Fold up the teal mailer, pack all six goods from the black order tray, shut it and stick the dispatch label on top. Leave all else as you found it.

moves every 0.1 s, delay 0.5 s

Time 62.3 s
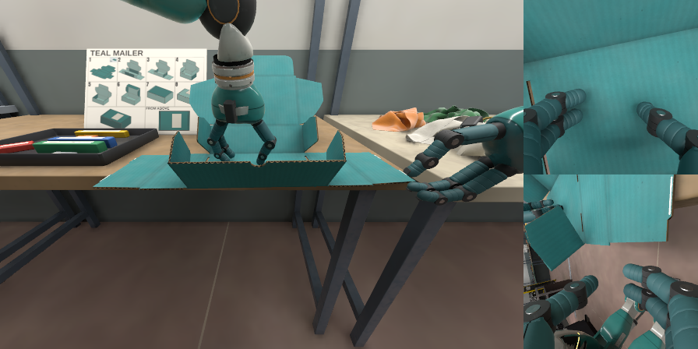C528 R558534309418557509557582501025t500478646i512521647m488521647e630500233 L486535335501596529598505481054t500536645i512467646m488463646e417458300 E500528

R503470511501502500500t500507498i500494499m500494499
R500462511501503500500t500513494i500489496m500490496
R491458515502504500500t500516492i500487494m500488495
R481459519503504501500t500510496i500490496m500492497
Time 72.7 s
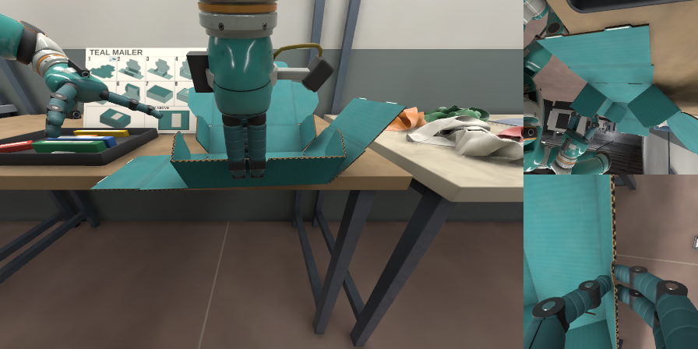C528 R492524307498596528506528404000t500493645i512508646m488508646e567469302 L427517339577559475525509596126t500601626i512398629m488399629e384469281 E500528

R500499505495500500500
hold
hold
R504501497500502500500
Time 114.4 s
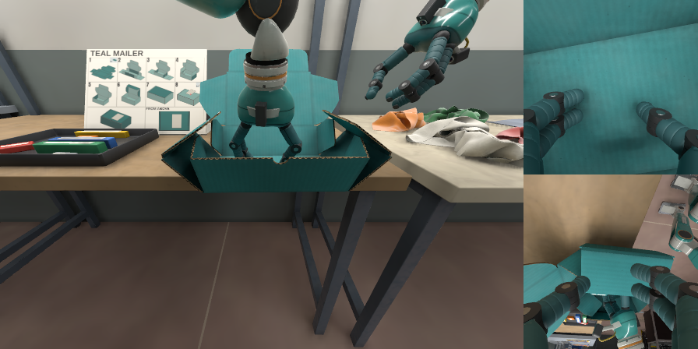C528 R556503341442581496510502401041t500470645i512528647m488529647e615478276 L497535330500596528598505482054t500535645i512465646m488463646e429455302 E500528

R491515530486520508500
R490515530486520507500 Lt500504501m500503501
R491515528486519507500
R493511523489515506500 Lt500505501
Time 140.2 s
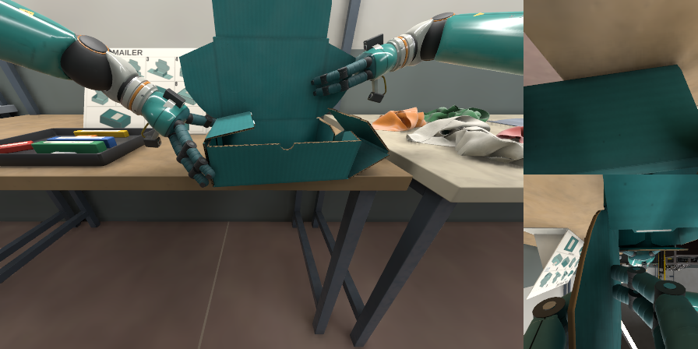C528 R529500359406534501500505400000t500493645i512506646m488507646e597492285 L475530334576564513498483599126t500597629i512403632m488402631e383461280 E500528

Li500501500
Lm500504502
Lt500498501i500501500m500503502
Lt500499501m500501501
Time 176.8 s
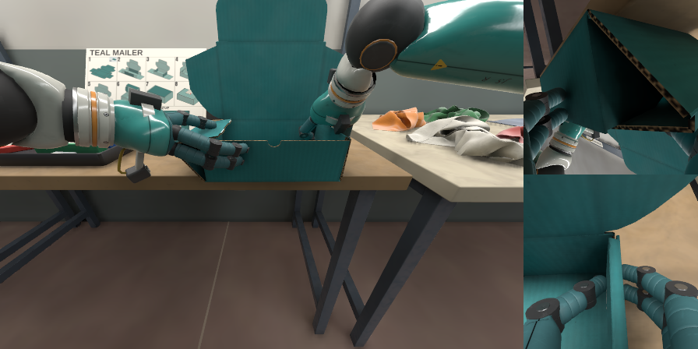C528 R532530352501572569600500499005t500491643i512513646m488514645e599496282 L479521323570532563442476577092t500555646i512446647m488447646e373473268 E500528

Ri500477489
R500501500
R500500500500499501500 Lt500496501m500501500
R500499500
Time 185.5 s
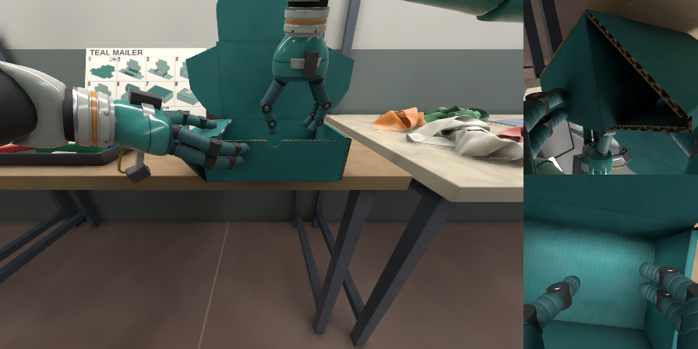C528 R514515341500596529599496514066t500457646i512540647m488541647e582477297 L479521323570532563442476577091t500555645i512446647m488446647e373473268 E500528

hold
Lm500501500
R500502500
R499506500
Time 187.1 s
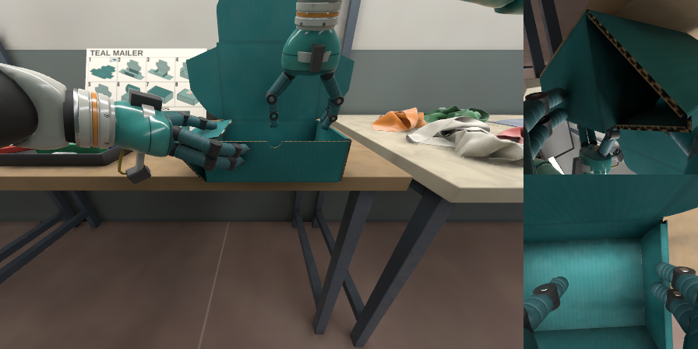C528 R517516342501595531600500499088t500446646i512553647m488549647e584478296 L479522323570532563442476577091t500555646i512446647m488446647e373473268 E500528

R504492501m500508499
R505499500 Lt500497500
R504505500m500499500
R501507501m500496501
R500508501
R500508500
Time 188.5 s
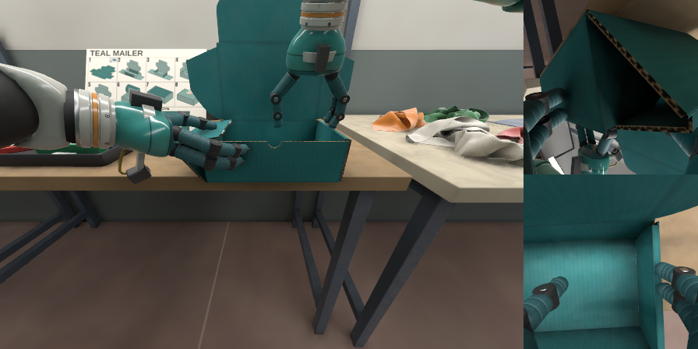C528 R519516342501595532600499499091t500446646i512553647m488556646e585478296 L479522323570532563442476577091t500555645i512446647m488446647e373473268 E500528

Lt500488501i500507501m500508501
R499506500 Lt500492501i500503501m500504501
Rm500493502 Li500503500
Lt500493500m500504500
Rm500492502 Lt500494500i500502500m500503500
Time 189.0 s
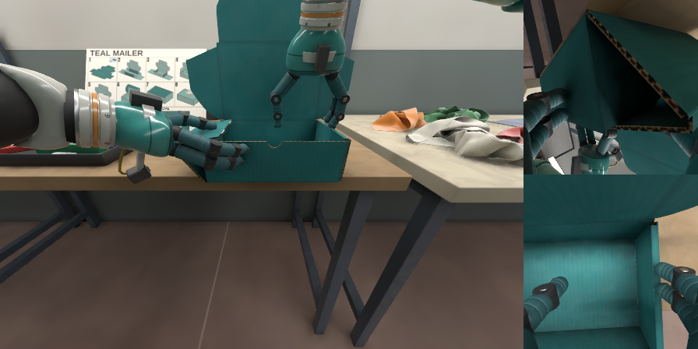C528 R519516342502595532600498499091t500446646i512553647m488555646e585478296 L479522323570532563442476577089t500554645i512449647m488448646e373473268 E500528

R500505500t500503500i500496500m500492501 Lt500495500i500501500m500502500
R504501502501499502500t500502500i500498500m500496501 Lt500496500m500501500
R509497505504499502500t500504500i500496500m500496500 Li500501500
R515499509508500502500t500505500i500496500m500496500 Lt500496500i500499500m500501500
R520504511511500501500t500504500i500497500 Lt500497501
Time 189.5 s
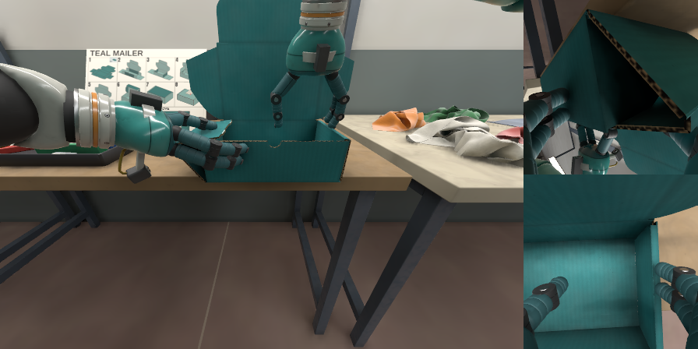C528 R519516342502595532600498499090t500446646i512553647m488555646e585478296 L479522323570532563442475578087t500554645i512450647m488449647e373473268 E500528

R518513511513500501500t500504500i500497500m500497500 Lm500501500
R512520510514500501500t500499500i500497500m500497500
R508521509513500500500t500507500i500489500m500489500
R506519508511500500500t500509500i500488500m500488500 Lt500495500i500501500m500502500
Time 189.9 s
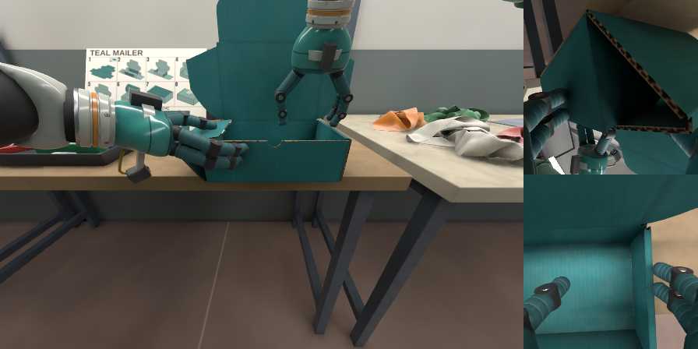C528 R522515343501593536600499500084t500449646i512550647m488551647e587477295 L479522323570532563442476578088t500554645i512449647m488448647e373473268 E500528

R505516507510500500500t500509500i500488500m500488500 Li500502500
R503513506508499500500t500508500i500488500m500488500 Lt500495500
R502508504t500511500i500488500m500488500
R502505501501500500500t500512500i500488500m500488500 Li500501500
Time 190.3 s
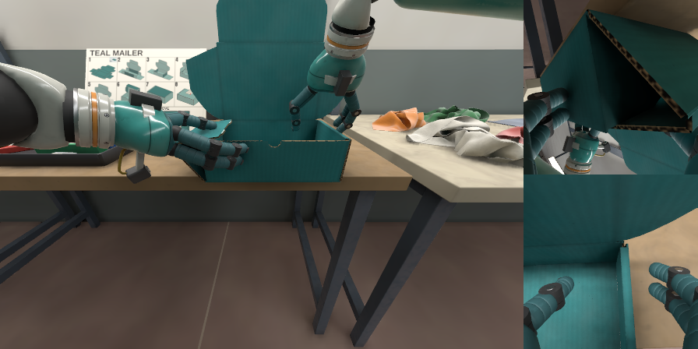C528 R529522349501584555600500499075t500453646i512545647m488546647e597483289 L479522323570532563442476577089t500555646i512449647m488448647e373473268 E500528

Rt500512500i500488500m500488500 Lt500496500
R501501500t500513500i500489500m500489500 Lm500501500
Rt500506500i500495500m500495500
Rt500506500i500494500m500495500 Lt500497501i500500501
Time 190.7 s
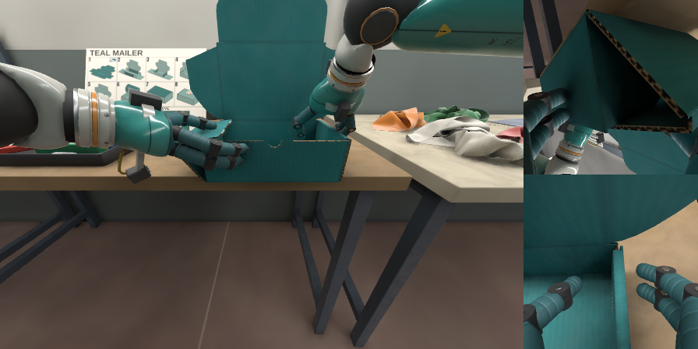C528 R531527352500577564600500500053t500463646i512532647m488533647e599486287 L479522323570532563442476577088t500554645i512449647m488448647e373473268 E500528

Rt500506500i500494500m500495500 Li500499500
Rm500495500 Lm500501500
Rt500506500i500499500m500495500 Lt500495500i500502499m500502500
Rt500506499i500500499m500494499 Lt500493500i500503500m500504500
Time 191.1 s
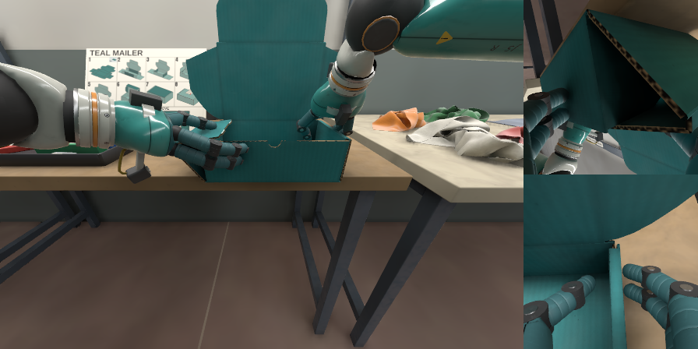C528 R531527352500577564600500500022t500479646i512518647m488519647e600487286 L479522323570532563442476578089t500554645i512449647m488448646e373473268 E500528

Rt500506499m500499499 Li500503500
Rt500506499m500500499 Lm500503500
Rt500505500 Lt500495500i500501500m500502500
Rt500500501
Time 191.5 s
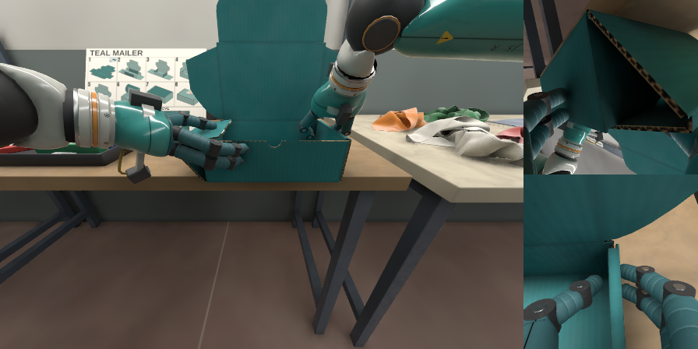C528 R532527352500577564600500500013t500484646i512515647m488515647e600487286 L479522323570532563442476577089t500555645i512449647m488448646e373473268 E500528

Rt500501499i500496499m500495499 Lt500496500m500501500
Rt500503497i500494498m500493498
Rm500494498
Rt500505498 Lt500497501i500500501
Ri500496499
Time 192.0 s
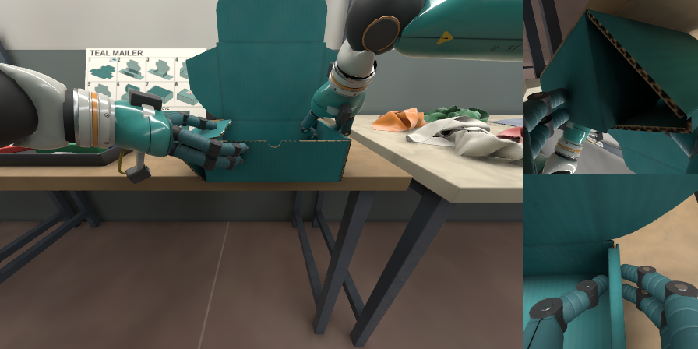C528 R531527352500577564600500500008t500491646i512516647m488516647e600487286 L479522323570532563442476577088t500554645i512449646m488449646e373473268 E500528

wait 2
R499500500500500503500 Lt500494501i500502500m500502501
R500500500500500506500 Li500503500m500503501
R501500500500500508500 Lt500493501
R501501500500500509500 Lt500493500i500503500m500504500
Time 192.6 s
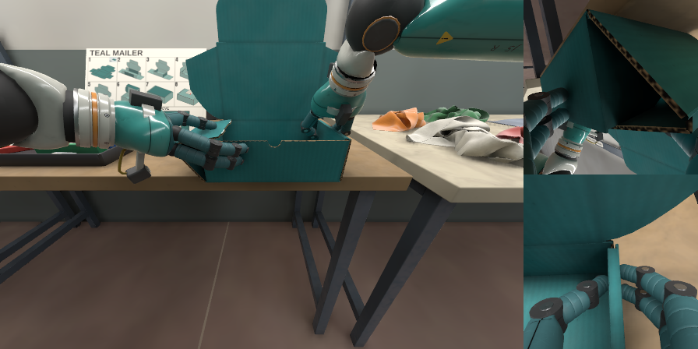C528 R531527352500577564600500500006t500491645i512515646m488514646e600487286 L479522323570532563442476577089t500555645i512449647m488448646e373473268 E500528

R500501500500500511500 Lt500492500i500504500m500504500
R501501500500500512500
R501501500500500511500 Lt500493500i500503500
R500501500500500509500 Lt500494501i500502500m500502500
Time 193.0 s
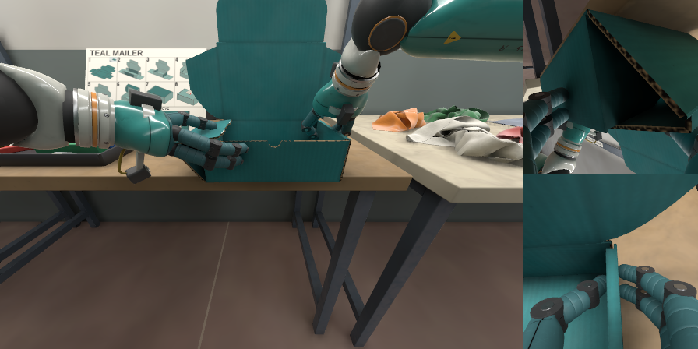C528 R532527352495577564600507500006t500491645i512514646m488515647e603487284 L479522323570532563442476577088t500554645i512449647m488449647e373473268 E500528

R500501500500500507500 Lt500495501i500501500
R500501500500500505500 Lt500496501m500501500
R499501500500500503500 Lt500496500i500501500
R499501500
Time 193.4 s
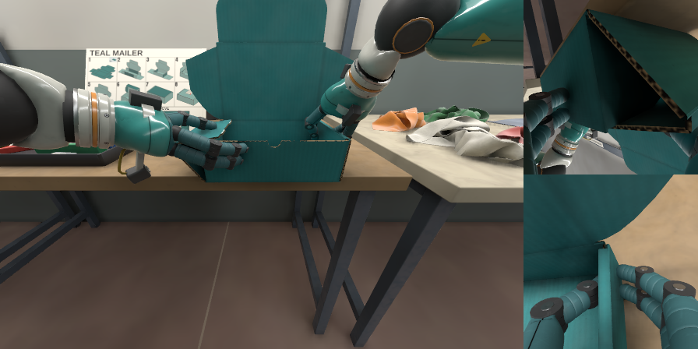C528 R532527352483574564597523499006t500491645i512513646m488516647e608489279 L479522323570532563442476578088t500554645i512450647m488449647e373473268 E500528

Ri500499500 Li500500499m500501500
Lt500496500
Rt500506497i500498499m500490497
R499501500500500497500t500511495i500494498m500487496 Lm500501500
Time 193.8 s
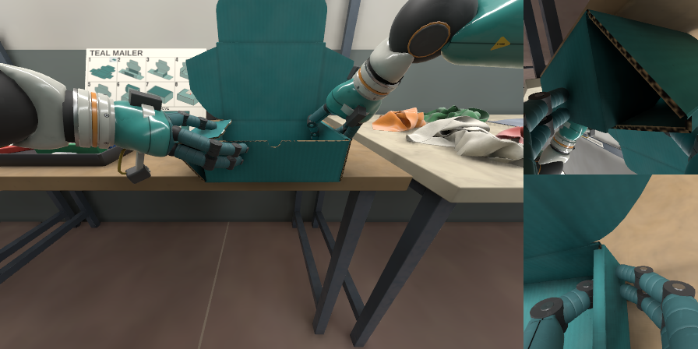C528 R532527352477573565595530500007t500490645i512513646m488516647e610490277 L479522323570532563442476577088t500554645i512449647m488449647e373473268 E500528

R498501500500500493500t500515492i500491496m500484494
R498501500500500490500 Lt500497501i500500501
R498500500500500487500
R498500501500500486500m500485495
R498500501500500487500i500491497
R499500501500500490500i500490496 Lt500495500i500502500m500502500
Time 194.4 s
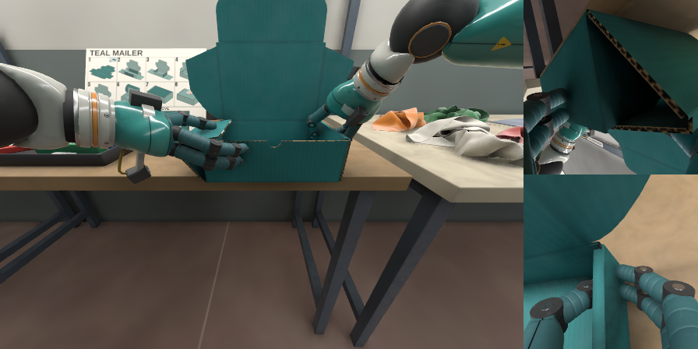C528 R532527352479573565596527500006t500491645i512512646m488515646e609489278 L479522323570532563442476577089t500555645i512449646m488448646e373473268 E500528

R499500501500500492500t500510495i500492497m500490496 Lt500494500i500503500m500503500
Rt500503499i500497499m500497499 Lt500493500
Rt500499500i500501500m500501500 Lt500494500i500502500
Rt500498500i500502500m500503500 Lt500495501i500501500m500502501
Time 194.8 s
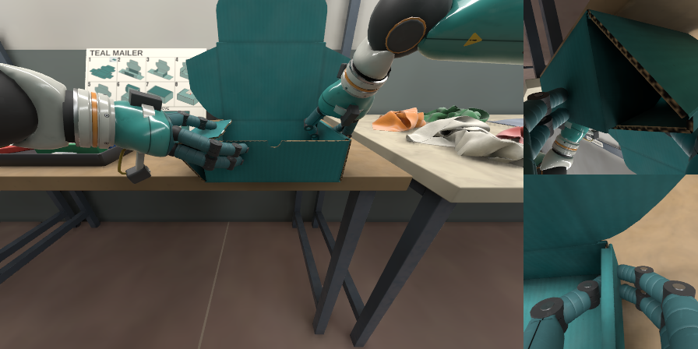C528 R532527352493576565600509500004t500492644i512513646m488514646e603488284 L479522323570532563442476577089t500555645i512449647m488448646e373473268 E500528

Rt500497500i500502500m500503500 Lt500496501
Lm500501500
Rm500501500 Lt500496500
Rt500496500m500499500
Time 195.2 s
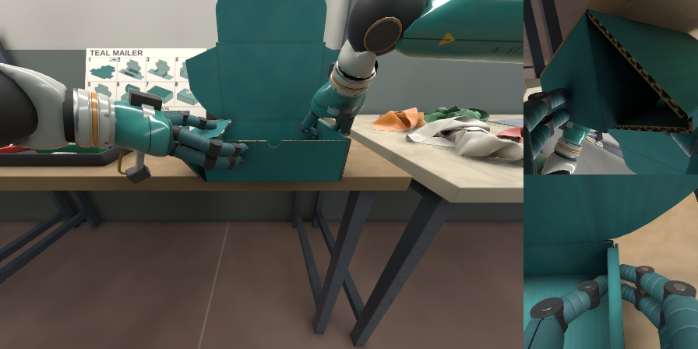C528 R531527352500576565600500500005t500492644i512514646m488514647e600487286 L479522323570532563442476577088t500554645i512449647m488449646e373473268 E500528

Rt500496501i500499500 L499503500499500500500i500501500
Rt500496501 L498501499501502502500t500497500i500499500m500500501
R500500500t500497501 L497499498504503505500t500500501i500497500m500498500
Rt500498500 L497495496507505508500t500505501i500493500m500494500
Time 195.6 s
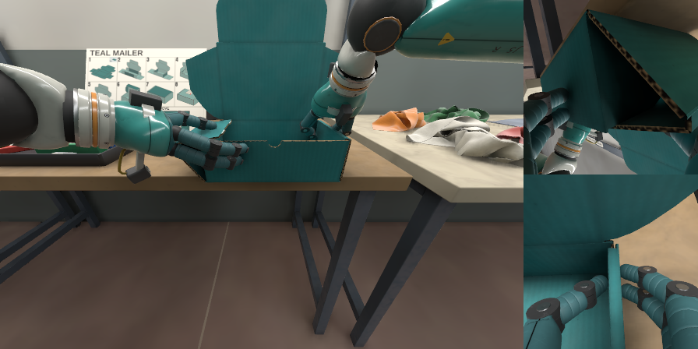C528 R531527352500576565600500500011t500488645i512516646m488517647e600487286 L479522323570532563442476577089t500555645i512449647m488449647e373473268 E500528

L497492495510506510500t500504501i500496500m500496500
L496491495511507510500t500508500i500492500m500491500
L496492496511507510500t500502500i500497500m500497500
L497493497509505508500t500506500i500493500m500493500
L498495498506503505500
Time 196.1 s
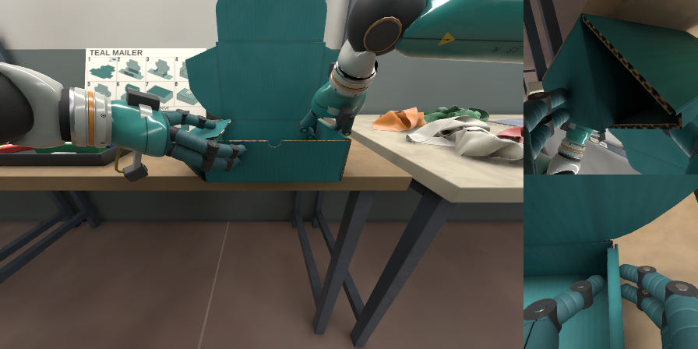C528 R532527352500576564600500500014t500484645i512516646m488516647e600487285 L478522323571533563445471578088t500553645i512448647m488448647e372472267 E500528

L499498498503502503500
hold
hold
hold
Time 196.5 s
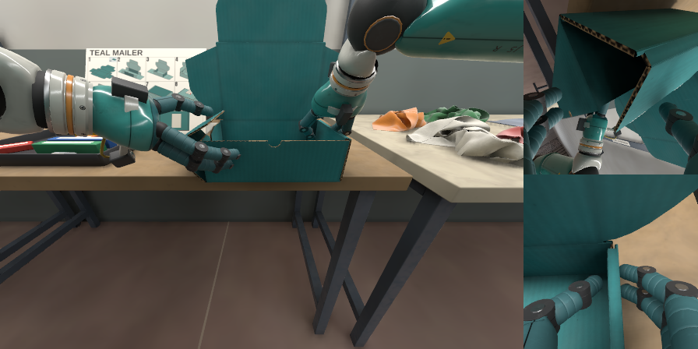C528 R532527352500576565600500500015t500483645i512516646m488516647e600487285 L477518321572534561458451577102t500560646i512441647m488441647e371466266 E500528

R499505500503500500500 L495500501501505504500t500501500i500499500m500499500
R499509500505500500500 L490499501503510508500t500502500i500498500m500498500
R499511499507500500500 L486499501505515511500
R498510499507499500500 L484499502506518514500t500502500i500498500m500498500
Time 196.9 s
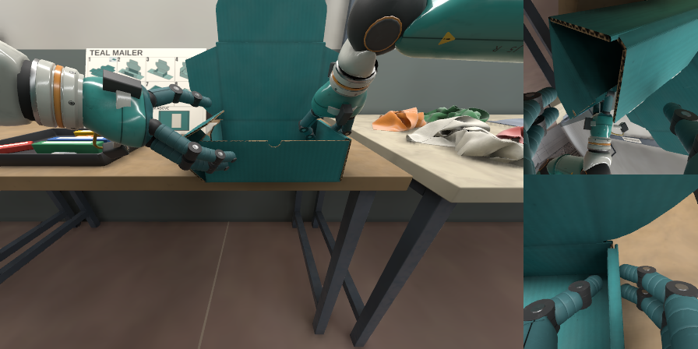C528 R532527352500576565600500500015t500483645i512516646m488516647e600487285 L476517320572534560464444575111t500565646i512437647m488437647e371464265 E500528

R499509499506499500500 L482499503506520515500
R500508499505500500500t500504500m500496500 L483499503507520516500t500501500i500498500m500498500
Rt500505500m500495500 L483500506508518517500
Rm500499500 L484500509508516518500t500501500
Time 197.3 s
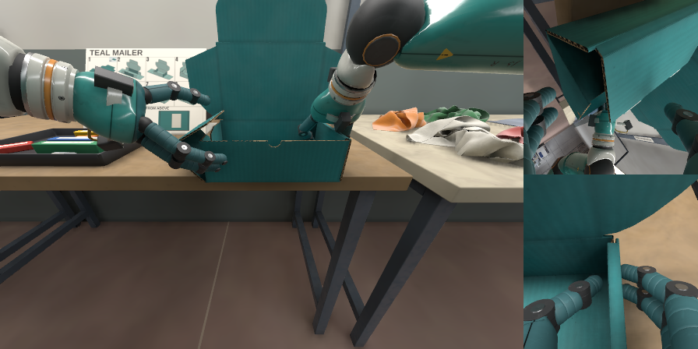C528 R531530352500573568600500500016t500483645i512516647m488516647e601489285 L473516320575538554476440576113t500566646i512436647m488435647e370461263 E500528

Rt500505500 L485502512509515518500
Rt500505500 L486502515512515517500t500497500i500504500m500504500e506490506
L490503517516513512500i500502500m500502500e502502504
Rt500500499m500498499 L494503519520512506500t500491501i500505501m500505501
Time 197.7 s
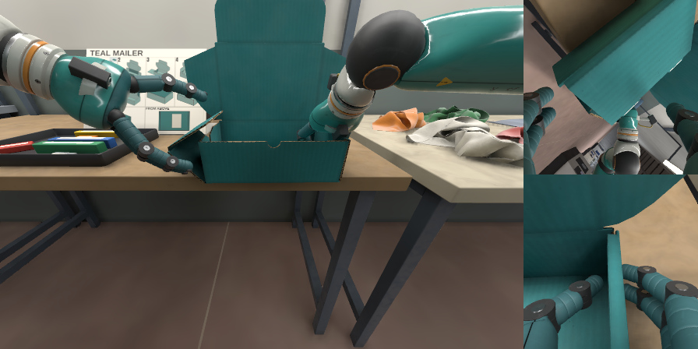C528 R531531352500568574600500500014t500485645i512516647m488515647e601492283 L466516321578551536513430571117t500568646i512433647m488433647e369452261 E500528

Rt500505497i500495498m500493497 L498503519521512501500t500497500i500504500m500504500
Rt500510495i500490497m500489496 L501504519522511497500t500494500i500508500m500508500
Rt500515493i500488495m500486495 L501505520521509496500t500493499i500509499m500510499
Ri500489496 L499505521518508496500t500499500i500501500m500501500
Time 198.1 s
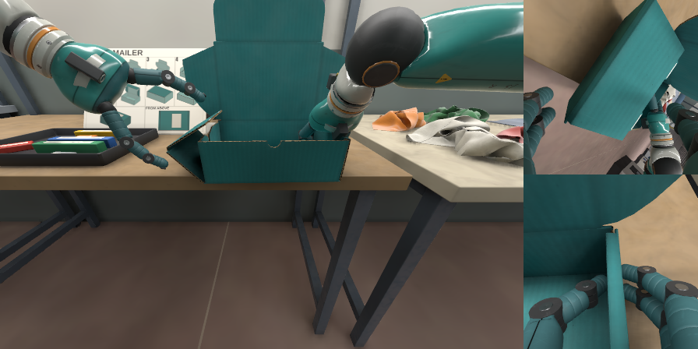C528 R531531352499569572600500501008t500491646i512516647m488515647e601491284 L459516327571565529547426548113t500566646i512435647m488435647e372444263 E500528

L498505522512505495500t500502500i500501500m500501500
L497506523506502495500t500496500i500508500m500507500
L497506522503501496500t500490499i500511499m500511499
L498505520501500497500t500489499i500511499m500511499
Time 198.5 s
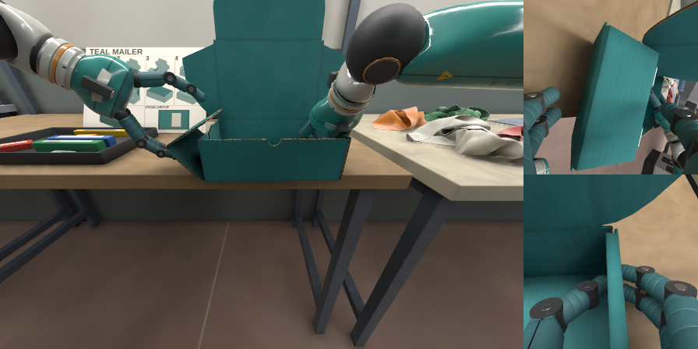C528 R531531352500569572600500501005t500492644i512514646m488514646e601491284 L459517334576555535552416518102t500560646i512441647m488441647e370453264 E500528

L501503512500499497500t500491500i500512500m500512500
L504501504500500497500t500494500i500513500m500513500
L506501501500500497500t500495500i500512500m500513500
L507500500t500494500i500512500m500512500
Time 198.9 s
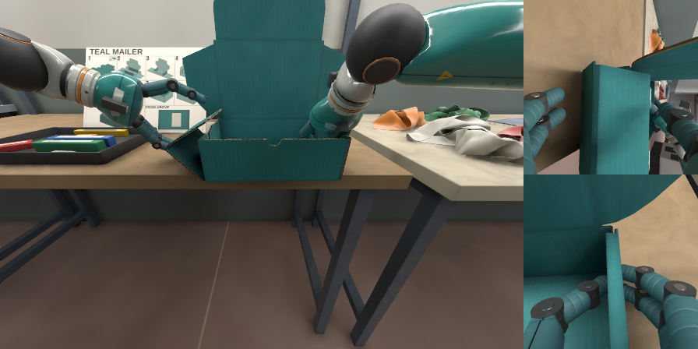C528 R531531352500569572600500500004t500492644i512514646m488513646e601491284 L458520345582543537547412500088t500555646i512450647m488449647e371470265 E500528

Lt500492500i500512500m500512500
Lt500489500i500512500m500512500
Lt500488500i500512500m500498500
Lt500488500i500505500
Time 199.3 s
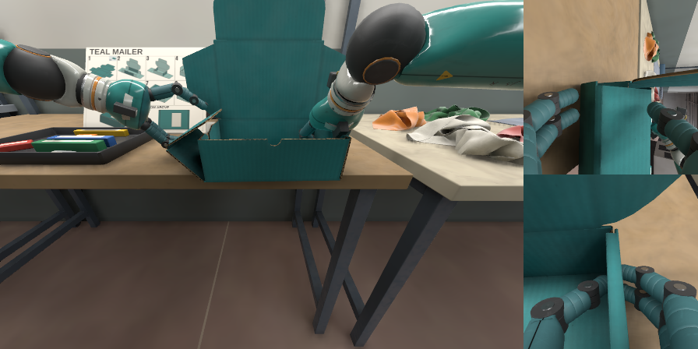C528 R531531352500569572600500500004t500492644i512514646m488513646e601491284 L459520348584539537543409500065t500546646i512463646m488463646e372474267 E500528

Lt500488500i500505500m500493500
Lt500488500i500499500
Lt500498499i500504499m500506499
Lt500501499i500504499m500508499
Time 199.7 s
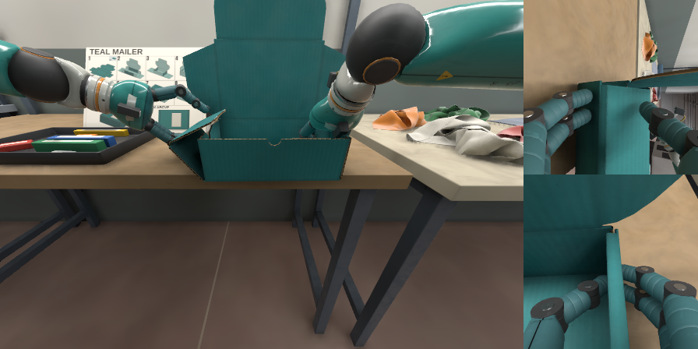C528 R531531352500569572600500501004t500492644i512514646m488513646e601491284 L460520348584539538542409500045t500537646i512475646m488473647e372474267 E500528

hold
L496502500500499498500i500502499
L490504498500499496500t500502500i500497500m500500501
L487507497500499495500t500505501i500490501m500496501
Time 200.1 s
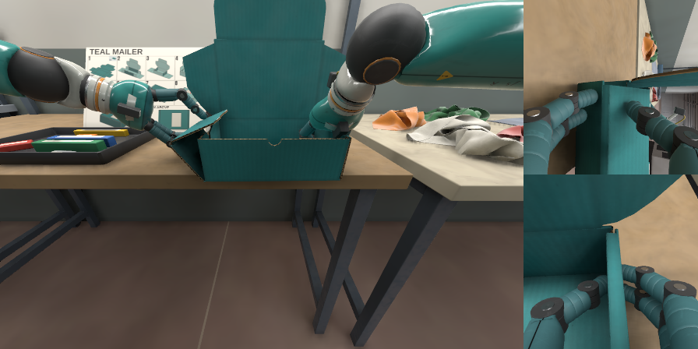C528 R531531352500569572600500501004t500492644i512514646m488513646e601491284 L460520348584539538542409500033t500523646i512478647m488467647e372474267 E500528

L487506497500498494500t500505501
L493504498
Li500496500
hold
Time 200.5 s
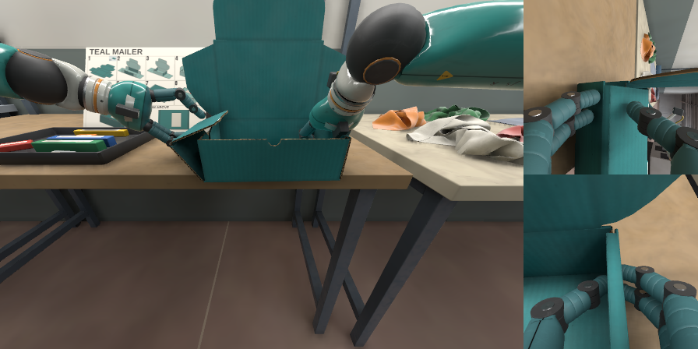C528 R531531352499569572600500501004t500492644i512514646m488513646e601491284 L459520348584537538540409500030t500525645i512481646m488475646e372475267 E500528

L500501500t500497500i500504500m500503500
Lt500489500i500511500m500511500
Lt500493499i500505499m500505499
L500500501t500498500i500502500m500502500
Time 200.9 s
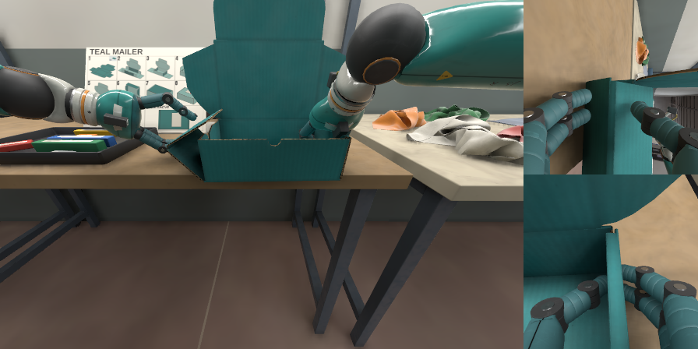C528 R531531352500569572600500501004t500492644i512514646m488513646e601491284 L455522347586532540535406501042t500530646i512472647m488471647e370480262 E500528

Lt500498500i500502500m500502500
Lt500487496i500511497m500510497
Lt500498500i500502500m500501500
Lt500496499i500503499m500503499
Lt500490497i500508498m500508498
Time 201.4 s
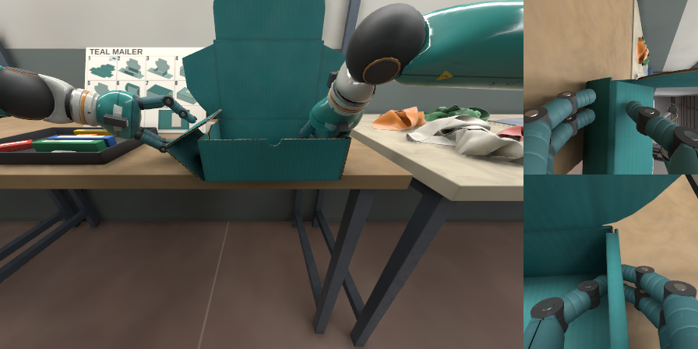C528 R531531352500569572600500500004t500492644i512514646m488513646e601491284 L455522347586532540535406501028t500523645i512477646m488477646e370480262 E500528

Lt500501501i500500501m500499501
Lt500494498i500505499m500504499
Lt500508503i500496502m500496502
Lt500506502i500497501m500498501
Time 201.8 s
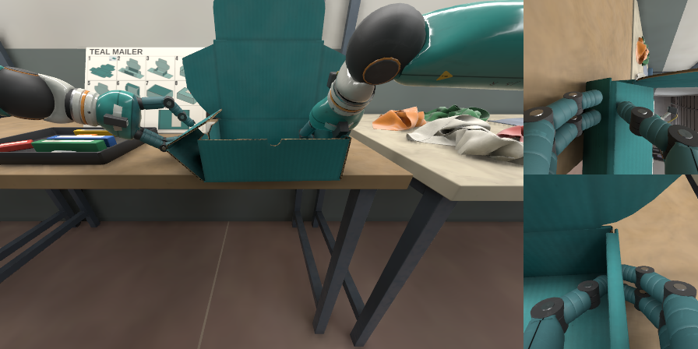C528 R531531352500569572600500500004t500492644i512514646m488513646e601491284 L455522347586532540535406501019t500518644i512482646m488481646e370480262 E500528

L501500500t500507502
L507497501500500502500t500503501
L515492501500500504500
L522491501500500508500
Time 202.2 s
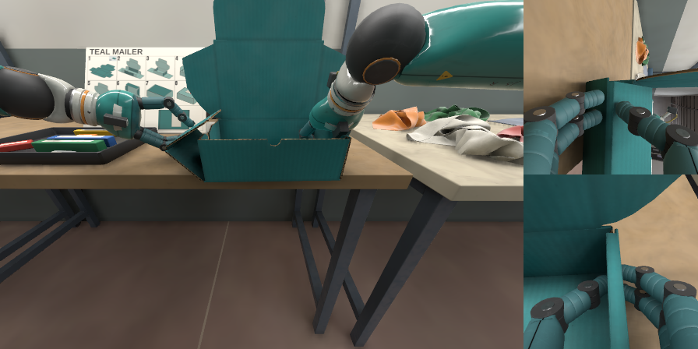C528 R531531352500569572600500500004t500492644i512514646m488513646e601491284 L455522347586532540535406501011t500513643i512486645m488484645e370480262 E500528

L524492501500500511500t500499499
L521494502500500512500
L518496501500499513500t500499500
L516498501501498513500
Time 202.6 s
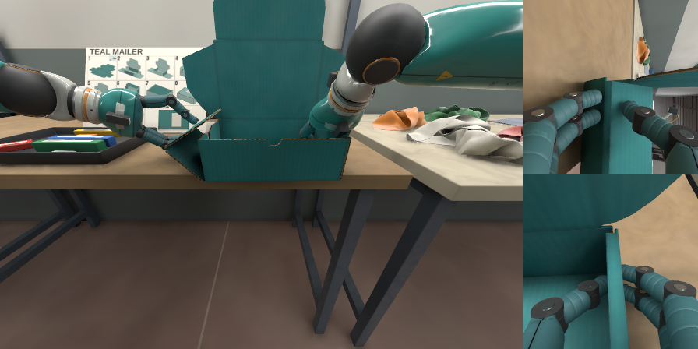C528 R531531352500569572600500500004t500492644i512514646m488513646e601491284 L457521347585534540537407501020t500520646i512483646m488482646e370479263 E500528

Rt500512494i500489496m500487495 L512499501501498513500
L509500500501499513500
L509501500501499513500m500503501
L508501500501499513500
